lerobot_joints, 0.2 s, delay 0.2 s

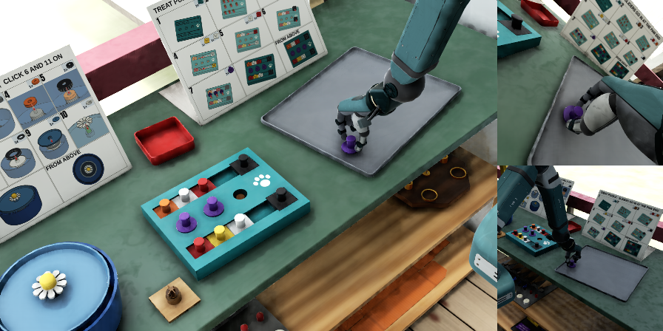R joints -3 39 123 -19 7, 560 50 851, 0 7 -100, 100 -3 0, 19, tips 16 23 125, 15 70 126, 6 44 74. Torso joints 663. Camera -222 764 1785, 63 -36 -68, -57 -82 -9
{"j1.pos": -3.5, "j2.pos": 39.5, "j3.pos": 122.9, "j4.pos": -19.3, "j5.pos": 6.6, "grip.pos": 20, "thumb_x.pos": 15.5, "thumb_y.pos": 22.9, "thumb_z.pos": 124.6, "index_x.pos": 15.4, "index_y.pos": 70.4, "index_z.pos": 125.6, "middle_x.pos": 6.3, "middle_y.pos": 43.6, "middle_z.pos": 74.0, "t1.pos": 663.2}

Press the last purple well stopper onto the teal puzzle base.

{"j1.pos": -3.5, "j2.pos": 39.5, "j3.pos": 123.0, "j4.pos": -19.4, "j5.pos": 6.6, "grip.pos": 10, "thumb_x.pos": 15.5, "thumb_y.pos": 28.9, "thumb_z.pos": 124.6, "index_x.pos": 15.4, "index_y.pos": 64.4, "index_z.pos": 125.6, "middle_x.pos": 6.3, "middle_y.pos": 43.6, "middle_z.pos": 74.1, "t1.pos": 663.2}
